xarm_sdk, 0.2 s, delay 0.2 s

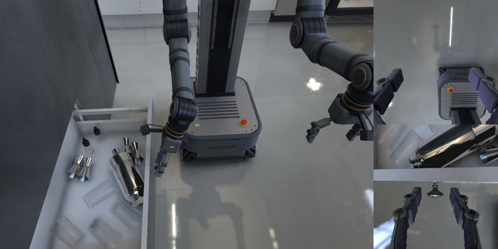R 497 -281 131, 23 -38 -90, -97 0 -25, 51. L 531 217 281, 0 0 -100, 0 -100 0, 106. Camera 941 -218 860, -65 4 -76, 6 100 0
right.set_servo_cartesian([496.7, -281.0, 131.1, -164.1, -21.2, -96.1])
right.set_gripper_position(405)
left.set_servo_cartesian([531.2, 217.0, 280.7, -179.9, 0.1, 0.0])
left.set_gripper_position(850)

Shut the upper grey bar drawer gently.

right.set_servo_cartesian([496.9, -280.9, 130.3, -164.1, -21.2, -96.1])
right.set_gripper_position(164)
left.set_servo_cartesian([531.3, 216.7, 280.8, -179.9, 0.1, 0.0])
